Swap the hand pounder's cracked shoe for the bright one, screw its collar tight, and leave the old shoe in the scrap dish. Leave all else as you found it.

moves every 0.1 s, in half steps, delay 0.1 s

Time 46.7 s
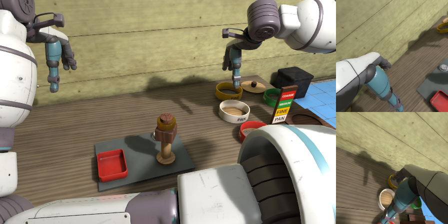C535 R560595448500600499498501600119t521486652i530630654m506630655e675553419 L422577407501600500503500400119t521513652i530370654m506370654e424602303

hold
R500494500e498520504 L500494500
R500478500e487548509 L500480497e501486504
R499462499e480560511 L500462497e503472506
R500448500e473552506 L500446500e501458504
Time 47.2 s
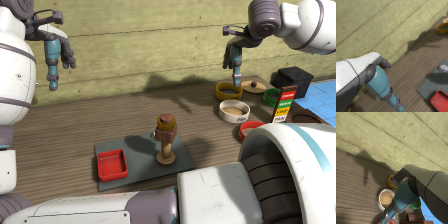C535 R559592448500600499498501600119t521486652i530630654m506630655e674557420 L422574407501600500503500400119t521513652i530370654m506370654e424601303

R501442499501500499500e469544502 L500442500e498446504
R500442500e467536500 L500440500e499446501
R500450500e468526497 L500450500e500452500
R499458501e468526495 L500456500e500458500
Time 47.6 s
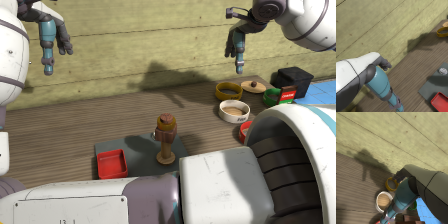C535 R560580448499600500498500600119t521486652i530630654m506630655e669566420 L422563407501600501503501400119t521513652i530370654m506370654e424591304

R499470501e466532493 L499466501e503466500
R499484501e473532492 L499480501e504480502
R500498500500500500500e486524494
Re496510498
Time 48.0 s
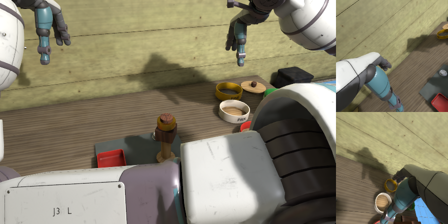C535 R560574448500600500498500600119t521486652i530630654m506630655e663572419 L422557407501600500503500400119t521513652i530370654m506370654e425583304

hold
L500498500
hold
R500500500 B499500500
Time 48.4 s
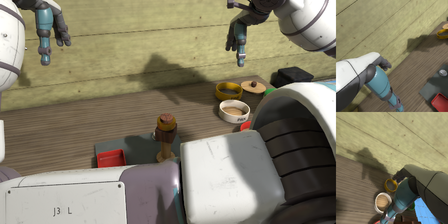C535 R560575448500600500498500600119t521486652i530630654m506630655e662573419 L422557407501600500503500400119t521513652i530370654m506370654e425584304

B491503500
B477508500
B462514500
B450518500
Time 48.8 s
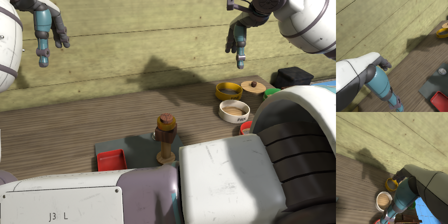C535 R559576445499600499498501600119t521486652i530630654m506630655e661573415 L421558404500600499503499400119t521513652i530370654m506370654e424584301

B444521501
B443521501
B448519500
B458515500
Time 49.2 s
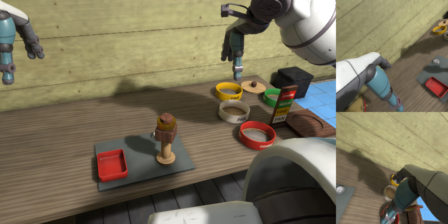C535 R550574420500600500497500600119t521486652i530630654m506630655e654573394 L413557378501600501503501400119t521514652i530370654m506370654e416584279

B472510500
B488504500
hold
R502506511497500500500
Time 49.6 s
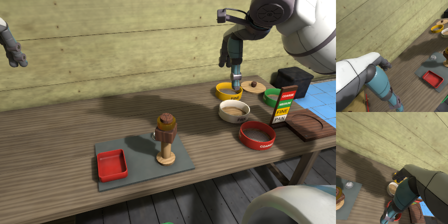C535 R547574409500600500497500600119t521486652i530630654m506630655e649573381 L409557368501600501503501400119t521514652i530370654m506370654e412584266

hold
hold
hold
hold
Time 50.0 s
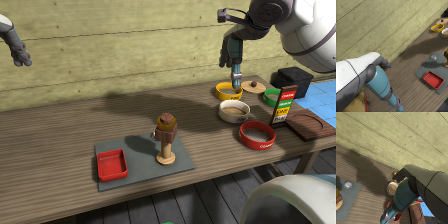C535 R547575411500600499498501600119t521486652i530630654m506630655e650573382 L410557370500600500503500400119t521514652i530370654m506370654e413584267

hold
hold
hold
hold
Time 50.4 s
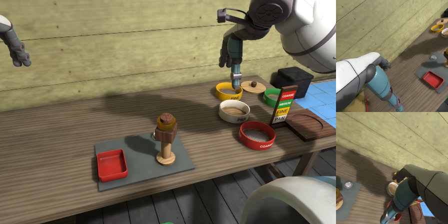C535 R547575411500600499498501600119t521486652i530630654m506630655e649573382 L410557370501600500503500400119t521514652i530370654m506370654e413584267

R489502494500504500500t500503501i500497501m500497500e494484503 L508506503500500494500t500497501i500503501m500503500
R478504491500510500500t500506501i500493501m500493500e488468505 L519516509498502489500t500494501i500507501m500507500
R462508489500518500500t500510501i500490501m500490500e476444509 L529528517496504481500t500490501i500510501m500510500
R452510484500524500500t500511501i500490500m500489500e466430510 L537534520497504476500t500489500i500510500m500511500
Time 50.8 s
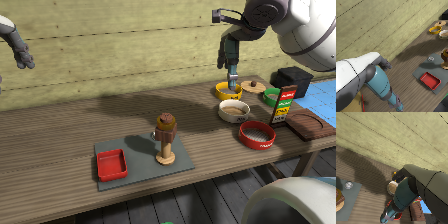C535 R544575410500600499502501600114t521491653i530624655m506626654e648570382 L413559371505600499502499400113t522509653i530376655m506375654e413584267

R439512478500528500500t500511500i500491500m500489500e450414508 L547544524497506470500t500489500i500509500m500511500
R429512473500532500500t500510500i500490500m500489500e433406505 L556548528497506465500t500497500i500501500m500501500
R426514473500536500500t500510500i500490500m500489500e424404500 L561554531497508462500t500487501i500509501m500505500
R426518473500538500500i500496500m500497500e415412494 L562556532496508460500t500496500i500502500m500502500
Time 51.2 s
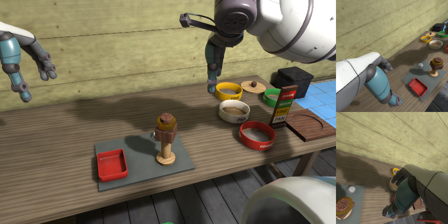C535 R532578405500600499523501597087t522504653i530611655m506612654e639554384 L424567376526597496497497400094t522499653i530384655m506384654e414589269

R425516472500536500500t500499500i500501500m500499500e406414487 L562556532496506460500m500505500e511528512
R422514472501536501500t500501500i500499500m500498500e400422481 L562554532496506460500t500501499i500497499m500501500e523554522
R423516470501536501500t500504500i500497500e398434475 L564558531496506460500t500488500i500506500m500505500e530570529
R425516472500536500500t501518499i500488499m500494499e395444469 L564558534496508460500t500501500i500499500m500501500e537578534
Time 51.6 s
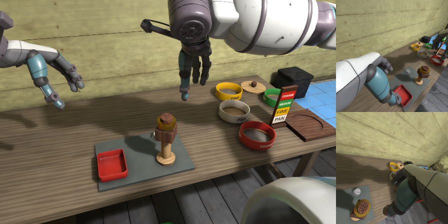C535 R517581400500600500547500588080t522508654i530608655m506608654e620537381 L438578382550586491490495401085t522493653i530387655m506388654e417597271

R427514475500536500500t500500499i500499500m500499500e395454466 L564558534494506462500t500501500i500501500
R430514475500534500500t500497500i500501500e398464464 L565558532496506460500t500507500m500499500
R440512477500528500500t499492500e411474466 L565558532496506460500
R450510481501522501500e429482470 L564556531497506462500
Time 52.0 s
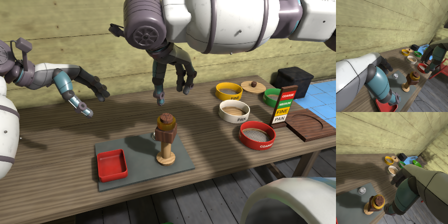C535 R501585394500600500569500572074t522511653i530605655m506606654e595526373 L453590389573567484483495402084t522494653i530389655m506389654e426615279

R464506487501516501500e451486477 L565556532496506463500t500501500
R476506492500512500500e468492483 L565558532496506463500
R489502497500506500500 L563558529496508463500
L560558523496506463500
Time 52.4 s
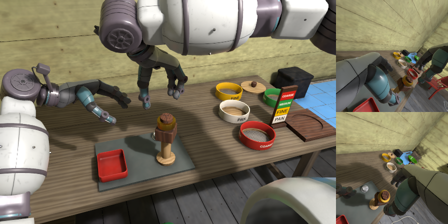C535 R495586392500600500575500566075t521510653i530605655m506606654e588525370 L466599395585549479478497403085t522494653i530389655m506389654e434626283

L549550517496506469500
R503498500 L538542508495504474500
L524530499498504483500
L516522496499502487500
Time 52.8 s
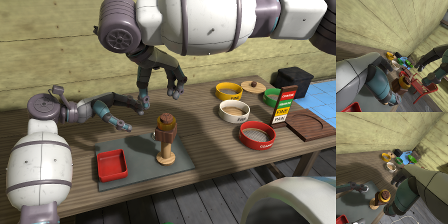C535 R495586392500600500575500566075t521510653i530605655m506606654e588525369 L475608398592530474473499404085t522494653i530389655m506389654e445637286

hold
hold
L500500500
hold
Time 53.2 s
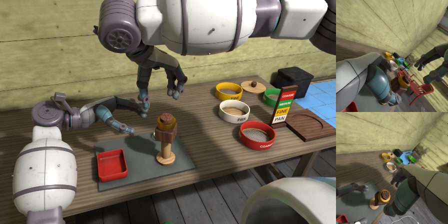C535 R495586392500600500575500566075t521510653i530605655m506606654e588525370 L477609397593526473472500404085t522494653i530389655m506389654e448640286

hold
R503508503500506500500t500502500 L510510507
R505518506500512500500t500508500i500496500m500498500e497506500 L522520512500502500500t500499500i500501500m500502500
R508532509500518500500t500502500i500499500m500499500e494510500 L542530513t500496500i500504500m500505500
R511540512500522500500t500504500i500498500m500498500e492512500 L555530509500504500500
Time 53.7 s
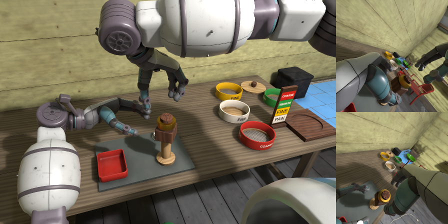C535 R496588393500600500578500562070t521514653i530603655m506605654e587525370 L479612398593526473472500404084t522494653i530390655m506390654e449641286

R515548510500528500500t500498500m500498500e487520501 L565528497t500496500i500504500m500505500
R517550512500530500500t500499500e493520501 L564522487t500496500i500504500
R512550510500528500500e490524501 L554518482t500493500i500504500
R507544507500522500500e493524501 L544512486t499500500i500501500
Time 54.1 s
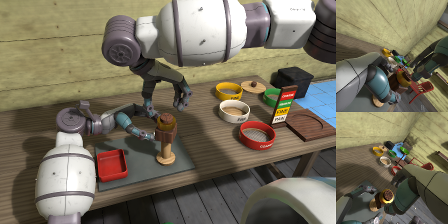C535 R499598395500600500589500546069t521514653i530603655m506603655e586529370 L492617398592526471470500405073t522489653i530395655m506396655e453646285

R503540503500520500500e490528501 L534508490t500498500i500502500m500502500
R503538503500518500500e489522500 L527508491
R501534501500516500500 L516504494t500495500i500505500m500505500
R500524500500510500500 Lt500493500i500507500m500508500
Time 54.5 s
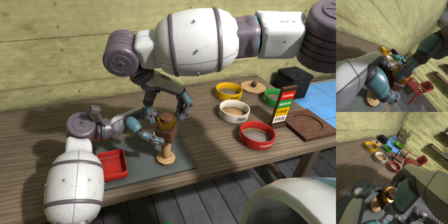C535 R500606396500600500594500533069t521514653i530603655m506603655e584534370 L499619395592526471470500405069t522486653i530397655m506397655e456649282

R500512500500506500500 L500500500t500490500i500510500m500510500
R500504500 Lt500490500i500511500m500507500
Lt500490500i500499500m500498500
Rt500502500i500499500m500498500 Lt500491499i500506499m500504499
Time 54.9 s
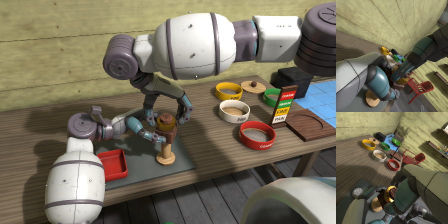C535 R500608396500600500596500529069t521514653i530603655m506603655e583536370 L499619396592526471470500405054t522479654i530405655m506404655e456649282

Rt500505500i500495500m500495500 Lt501480496i500515497m500509498
Rt500508500i500492500m500492500 Lt502472492i500523495m500514496
Rt500511500i500489500m500490500 Lt502472493
Rt500511500i500489500m500489500 Lt502469492i499523495m500515496
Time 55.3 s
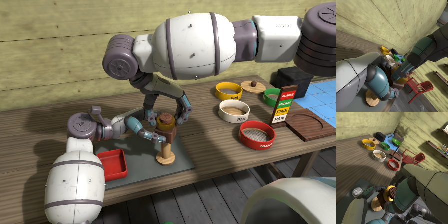C535 R500608396500600500596500529057t521519653i530597655m506597655e583536370 L499619395592526471470500405052t522477653i530405654m506404654e456649282

Rt500501500i500499500m500501500 Lm500514497
Rt501512498i500494498m500498498
Rt502524495i500487497m500495497
Rt502530493i500483496m500491497
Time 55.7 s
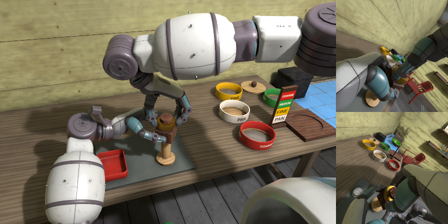C535 R500608396500600500596500530051t522522653i530593654m506594654e583536370 L499619395592526471470500405052t522477653i529405654m506405654e457649282

hold
Rt502531493i499479496m500488498
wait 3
R500500500500486500500
R501500499500472500500
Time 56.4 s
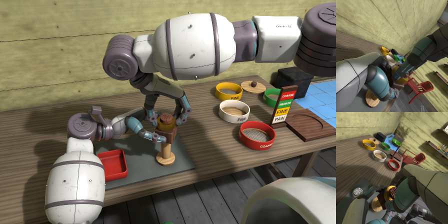C535 R500608396500600500595500530049t521523653i530591655m505592654e583536370 L499619395592526471470500405052t522477653i529405654m506405654e457649282

R500500497500456500500e526500514
R499500499500444500500e539504518
R500500500500436500500t497532491
R500500500500432500500e556498522
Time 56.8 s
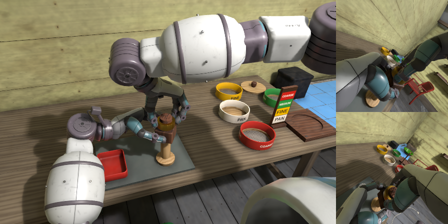C535 R500608396500600500581500558048t526523653i529592655m504591654e587536372 L499619396592526472471500404052t522478653i529406654m505405654e457649281

R499500499500438500500t496532491m502491497e553508522
R501500499500450500500
R501500499501470501500
hold
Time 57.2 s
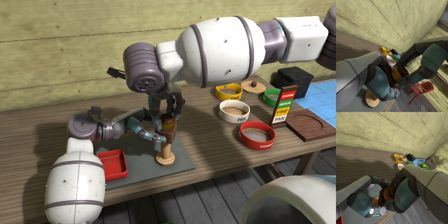C535 R499608395501600500553499585048t522523653i530592655m506592654e596536376 L499619395592526472471500404052t522478653i529406654m505405654e457649281

hold
hold
hold
R503500500499478499500t500516497i500490498m500494499e525510509
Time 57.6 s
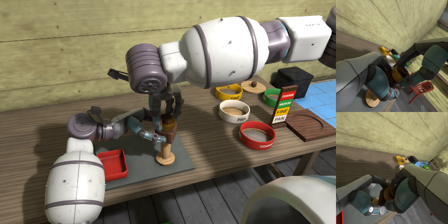C535 R499608395500600501551499586048t521523653i530592655m506593654e598536376 L499619395592526472471500404052t522478653i529406654m505405654e457649281

R503500500499452499500t501500500i500499500m500499500e552522520
R504500499499418501500t500499500i500501500m500501500e587542529
R503498497499396501500t499501500i499500500m500501500e613544531
R503498497499382501500i500499500m501500500
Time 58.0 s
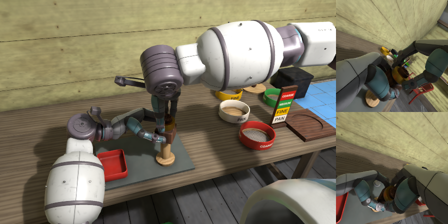C535 R499608395501600500513500599052t523521653i530593655m506594655e607540379 L499619395592526472471500404052t522478653i529406654m506405654e457650281

R503500497499382501500t499506499i500496499m500498499e620520517
R503500497499388501500t500513498i500491498m500495499
R504500499499396501500t501521497i500486498m500493499
R504500499497408503500t501523496i500484497m500492498e569502501 Lt501468492
